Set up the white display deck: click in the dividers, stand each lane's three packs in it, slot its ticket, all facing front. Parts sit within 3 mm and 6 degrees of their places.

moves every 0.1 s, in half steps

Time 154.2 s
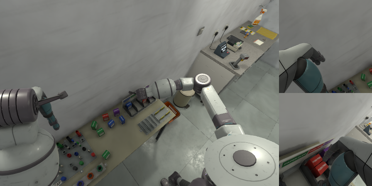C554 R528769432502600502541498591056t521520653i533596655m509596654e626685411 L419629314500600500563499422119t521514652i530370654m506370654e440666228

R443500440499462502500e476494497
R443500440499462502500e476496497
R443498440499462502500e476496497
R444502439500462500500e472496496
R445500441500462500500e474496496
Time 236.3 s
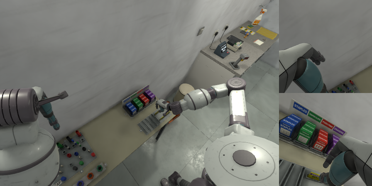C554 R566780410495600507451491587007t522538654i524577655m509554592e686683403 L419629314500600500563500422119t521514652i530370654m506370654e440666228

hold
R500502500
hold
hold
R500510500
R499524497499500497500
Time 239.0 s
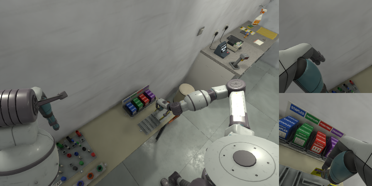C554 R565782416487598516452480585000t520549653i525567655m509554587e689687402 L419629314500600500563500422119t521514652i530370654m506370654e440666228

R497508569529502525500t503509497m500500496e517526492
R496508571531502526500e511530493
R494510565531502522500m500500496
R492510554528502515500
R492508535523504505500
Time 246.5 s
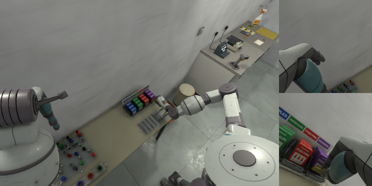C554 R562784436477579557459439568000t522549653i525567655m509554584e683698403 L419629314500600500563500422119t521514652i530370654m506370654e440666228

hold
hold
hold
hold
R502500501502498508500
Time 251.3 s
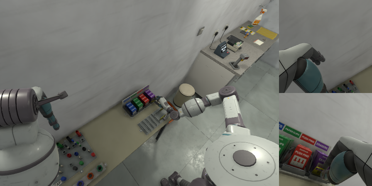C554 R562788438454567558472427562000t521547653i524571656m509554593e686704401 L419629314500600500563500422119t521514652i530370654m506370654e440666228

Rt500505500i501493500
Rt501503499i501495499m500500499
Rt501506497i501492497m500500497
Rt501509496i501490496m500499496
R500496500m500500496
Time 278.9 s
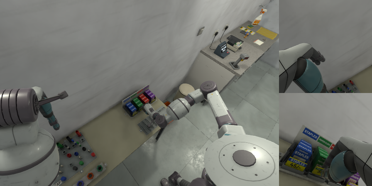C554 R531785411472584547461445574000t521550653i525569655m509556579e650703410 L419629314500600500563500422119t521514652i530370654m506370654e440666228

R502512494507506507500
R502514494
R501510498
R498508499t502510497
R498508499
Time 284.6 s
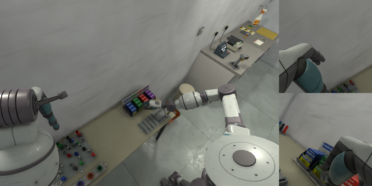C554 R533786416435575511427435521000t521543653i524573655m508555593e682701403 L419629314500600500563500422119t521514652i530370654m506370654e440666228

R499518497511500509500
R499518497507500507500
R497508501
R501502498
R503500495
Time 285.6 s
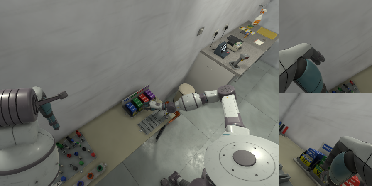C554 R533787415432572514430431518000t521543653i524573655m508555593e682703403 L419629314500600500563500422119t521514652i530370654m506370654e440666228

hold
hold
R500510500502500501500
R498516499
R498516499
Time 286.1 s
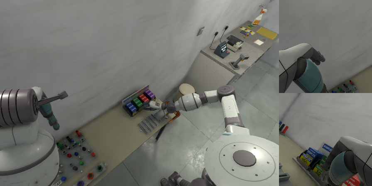C554 R533788415432572515430430518000t521543653i524573655m508555593e682704403 L419629314500600500563500422119t521514652i530370654m506370654e440666228

R500506500
R502502497
R503500495
R503496495
R501492498
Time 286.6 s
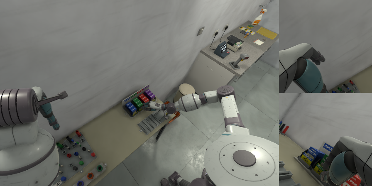C554 R533788415432572515430430518000t521543653i524573655m508555593e682705402 L419629314500600500563500422119t521514652i530370654m506370654e440666228

R498488503
R497488505e499488502
R498490503
hold
hold
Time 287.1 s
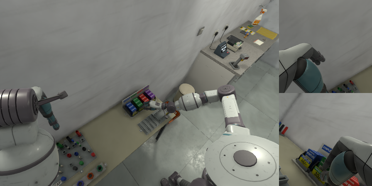C554 R533786415432572515430430518000t521543653i524573655m508555593e682703403 L419629314500600500563500422119t521514652i530370654m506370654e440666227

hold
hold
hold
R506486494t500497500i500503500
R515472488501500498500t500496500i499505500
R527470487499508494500t500496500
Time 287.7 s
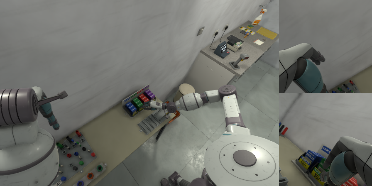C554 R534783414432572515430431517003t521541653i524575655m508555593e685702402 L419629314500600500563499422119t521514652i530370654m506370654e440666228

R539480487498514489500
R551490490495520482500e534462491
R557494491492526479500e530450493
R562496492491528477500e534458488
R564496493491528477500e540472482
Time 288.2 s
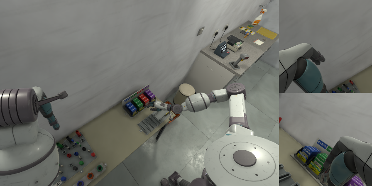C554 R548780412447582523426443535007t521539653i523577655m508555593e694692399 L419629314500600500563500422119t521514652i530370654m506370654e440666228

R566500492489530476500e538482481
R566498492488530478500e539488480
R565496494487530480500e536486480
R565498494485528479500e534490479
R564498496485528479500e534494479
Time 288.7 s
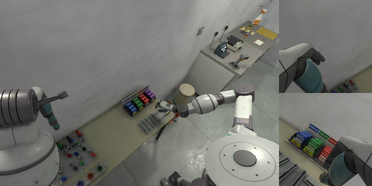C554 R566780410470593523429462560007t521539653i523578655m508555593e705689393 L419629314500600500563500422119t521514652i530370654m506370654e440666228

R564498496484530480500
R564498496483530482500
R566496497482530484500
R560498498482528484500
R555500499484524485500
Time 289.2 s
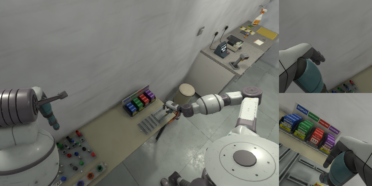C554 R583780408488598514442481579007t521539653i523578655m508555593e713687388 L419629314500600500563500422119t521514652i530370654m506370654e440666228

R540506500488518490500
R528512501492514495500
R515510502495508497500
hold
hold
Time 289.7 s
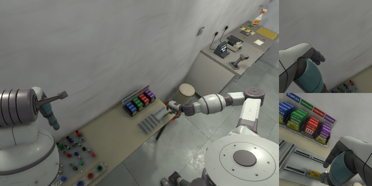C554 R592782408496600506451492587007t521539653i523578655m508555593e715687386 L419629314500600500563500422119t521514652i530370654m506370654e440666228

hold
hold
hold
R498514499
R498528499502500501500
R500536500
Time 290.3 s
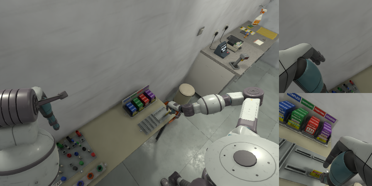C554 R591785408495600507451492587007t521539653i523578655m508555593e714688387 L419629314500600500563500422119t521514652i530370654m506370654e440666228

R500532500
R500518500
hold
hold
hold
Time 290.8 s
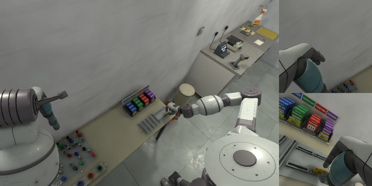C554 R591789408495600507451491587007t521539653i523578655m508555593e712689388 L419629314500600500563500422119t521514652i530370654m506370654e440666228

hold
Rt500504500i501495500
Rt500505500i501494500
Rt500505500i501494500
Rt500505500i501493500
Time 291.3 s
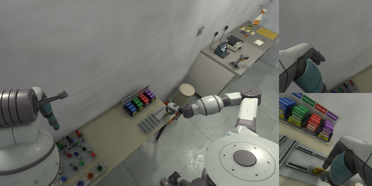C554 R591789408495600507451491587000t521544653i524572655m508555593e712689388 L419629314500600500563500422119t521514652i530370654m506370654e440666228

Rt500504500i501494500
Rt500504500i501494500
Rt500504500
Rt500502499i500496498
Rt501505498i501492497m500500497
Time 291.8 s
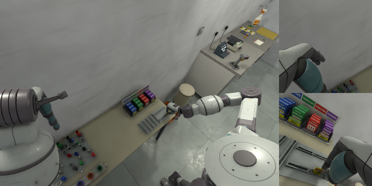C554 R591789408495600507451491587000t521546654i525567655m508555593e712689388 L419629314500600500563500422119t521514652i530370654m506370654e440666228

Rt501509496i501489496m501499496
R500494500i502490497
R500480500t501509497m500500496
R492470502503502502500m500500496e499488502
R475470506508500505500i501491497m500500496
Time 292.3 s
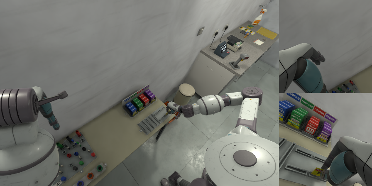C554 R590784408494599509452489587000t521547653i526566655m509554586e713688388 L419629314500600500563500422119t521514652i530370654m506370654e440666228

R450480511512500510500m500500496
R428494516518500516500
R413504521525500520500m500500496
R406508521528500523500e412530549
R402508521528500523500m500500497e406536547
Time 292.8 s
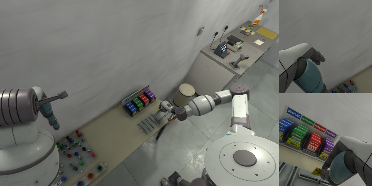C554 R569783414479594528455465582000t521547653i525566655m509554581e697692397 L419629314500600500563500422119t521514652i530370654m506370654e440666228

R402508521528498523500e403542541
R411510524526500519500m500501498e408542534
R423508532523502512500e416532528
R440506535518504502500e428522521
R458504533512506496500e441512515
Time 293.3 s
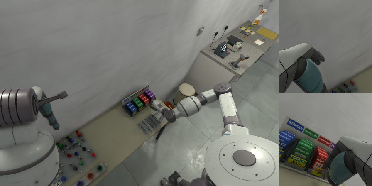C554 R548785422471584545460446574000t521547653i525566655m509555579e675700406 L419629314500600500563500422119t521514652i530370654m506370654e440666228

R473502523508506495500e462504511
hold
R499500502
hold
hold
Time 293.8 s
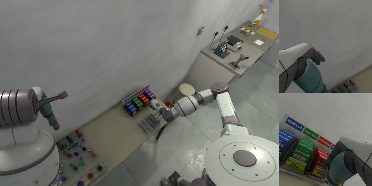C554 R546785424473584548461445574000t521547653i525566655m509555579e669701407 L419629314500600500563500422119t521514652i530370654m506370654e440666228

R498504499502502501500
R499506497504504505500
R499508497505504503500
R500510500
R497510501
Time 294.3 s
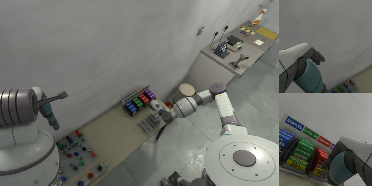C554 R546786424473582551464442573000t521547653i525566655m509555579e668703407 L419629314500600500563500422119t521514652i530370654m506370654e440666228

R498508499
R498506496499500502500
R498504496
R498502499495498504500
R500502500493494507500
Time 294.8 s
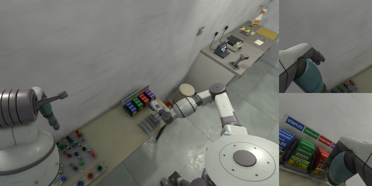C554 R545787423471582549464443574000t521547653i525566655m509555579e668704407 L419629314500600500563500422119t521514652i530370654m506370654e440666228

R504506505491492511500
R506506509490490512500e533490493
R504504509493494507500
R500502507
R498500503501502498500
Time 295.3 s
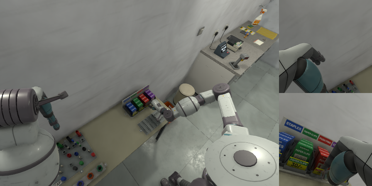C554 R546788425463582543464445575000t521547653i525566655m509555579e673702406 L419629314500600500563500422119t521514652i530370654m506370654e440666228

R499500502
hold
hold
Rt501507498i501493498
Rt500502499i500498499
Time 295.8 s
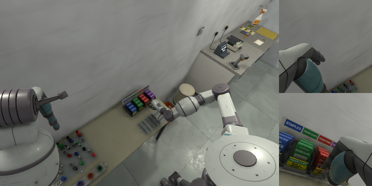C554 R546788425464582544465445575000t521547653i525566655m509555579e673703406 L419629314500600500563500422119t521514652i530370654m506370654e440666228

Rt500499500i500501500
hold
Rt500499500i500501500
Rt500499500i500501500
Rt500497500i499503500
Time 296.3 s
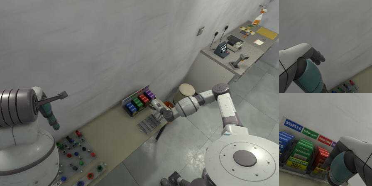C554 R546788425464582544465445575000t521544653i525568655m509555579e673703406 L419629314500600500563500422119t521514652i530370654m506370654e440666228

Rt500497500i499504500
Rt500498500i499503500
Ri500504500m500498504
Rt501501501m500499509
Ri500502500m500499509
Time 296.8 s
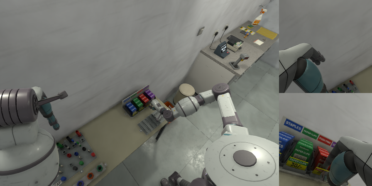C554 R546788425464582544465445575000t521542653i524573655m509553583e673703406 L419629314500600500563500422119t521514652i530370654m506370654e440666228

Rm500500504
Rm500500503
Rm500500503
Rm500501504
R499498497500506500500m500501504
R500496496500514500500
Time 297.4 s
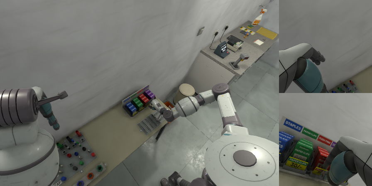C554 R546788425464582544465445576000t522543654i524573655m509554591e672703406 L419629314500600500563500422119t521514652i530370654m506370654e440666228

R499494494502526501500
R497492498502534501500e447522509
R492492497502536501500e435522509
R490492501502536501500e434524508
R493496500502538501500e431530504
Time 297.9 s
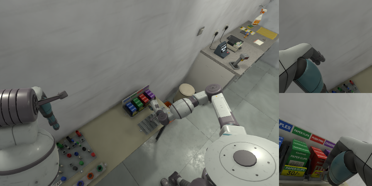C554 R546786424475582552486444582000t522543654i524573655m509554593e660708407 L419629314500600500563500422119t521514652i530370654m506370654e440666228

R494500498502538501500
R490498501502538501500
R491500499503538499500
R488500500503538499500e429530496
R483502497500534500500e427518496
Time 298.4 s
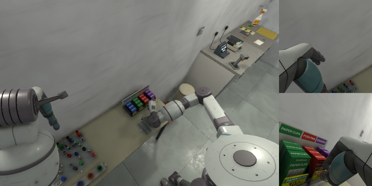C554 R544786424492581558514443581000t522543654i524573655m509554593e643717407 L419629314500600500563500422119t521514652i530370654m506370654e440666228

R469510482494520501500e409470506
R467514474493510500500e389412515
R484504488498508499500e382370515
R513488513504514498500e392354505
R523484524504516498500e426392498
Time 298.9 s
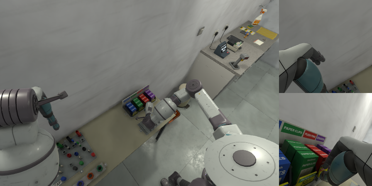C554 R540787422500581558528444578000t522543654i524574655m509554593e617695409 L419630314500600500563499422119t521514652i530370654m506370654e440666228

R511486516501514498500e463450495
R502498504499512497500
R496496500499510497500
R496500500498508499500
hold
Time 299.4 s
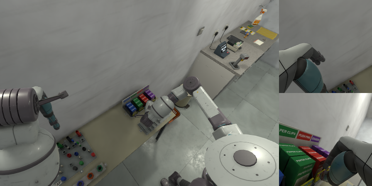C554 R542785424506581558534443575000t522543654i524573655m509554593e611690408 L420629314500600500563500422119t521514652i530370654m506370654e440666228

R500500500
hold
hold
R506484494
R513468487500498500500
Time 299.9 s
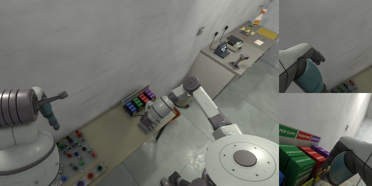C554 R542784423507581558535444575000t522543654i524573655m509554593e612690408 L419629314500600500563500422119t521514652i530370654m506370654e440666228

R523466491494490501500
R530474498488482500500
R537478505484474499500
R541480507483470501500e616472514
R542480508481468500500e640486511
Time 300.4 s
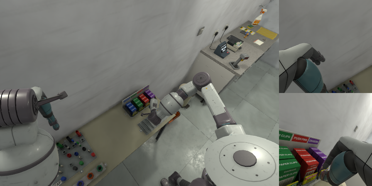C554 R549777422498587550521451585000t522543654i524573655m509554593e630681411 L419629314500600500563500422119t521514652i530370654m506370654e440666228

R542482508479466499500e648494501
R540478508479466499500e647492491
R540478508481466497500e647498482
R540478508482466495500e642502474
R540480508482466495500e635504467
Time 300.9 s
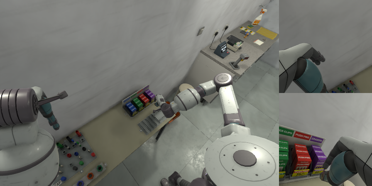C554 R559772424489594532492467594000t522543654i524573655m509554593e667680409 L419629314500600500563500422119t521514652i530370654m506370654e440666228

R540482508483466494500
R540480511483466494500
R539480510482466491500e602492458
R538480507483466489500e593504457
R537478509485466490500
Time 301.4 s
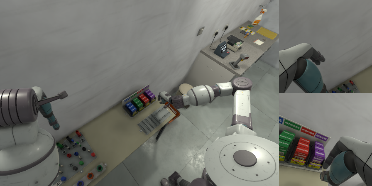C554 R570767425490599514462483591000t522543654i524573655m509554593e694679399 L419629314500600500563500422119t521514652i530370654m506370654e440666227

R537482509486468489500
R534482510486470489500
R531484508489472488500
R525486506492478490500
R518490505493484493500
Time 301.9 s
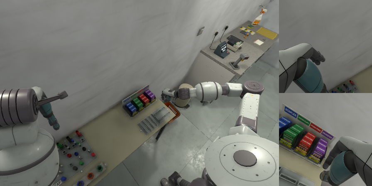C554 R579763426498600502439497579000t522543654i524573655m509554593e707677392 L419629314500600500563500422119t521514652i530370654m506370654e440666227

R510494504495490497500
hold
hold
hold
Rt500497500i500502500
Rt500494500i499506500
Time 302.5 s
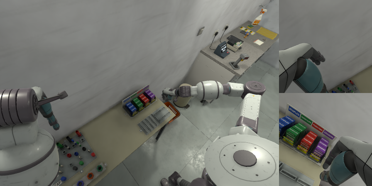C554 R580762427500600500435500576001t522543654i524574655m509554593e708677391 L419629314500600500563500422119t521514652i530370654m506370654e440666227

Rt500491500i499509500
Rt500489500i499511500
Rt500489500i499511500
Rt500490500i499509500
hold
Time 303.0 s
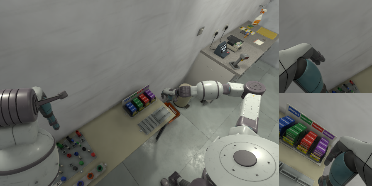C554 R580762427500600500435500576022t521528654i523588655m509554593e708677391 L419629314500600500563500422119t521514652i530370654m506370654e440666227

hold
hold
hold
hold
hold
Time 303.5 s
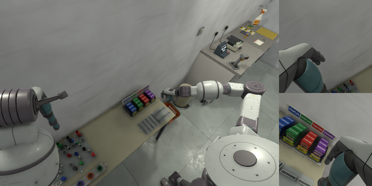C554 R580762427500600500435500576027t521525654i522591655m509554593e708677391 L419629314500600500563500422119t521514652i530370654m506370654e440666227

hold
hold
hold
hold
hold
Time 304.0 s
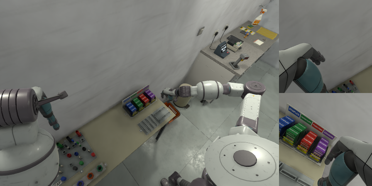C554 R580762427500600500435500576027t521525654i522591655m509554593e708677391 L419629314500600500563500422119t521514652i530370654m506370654e440666227

done
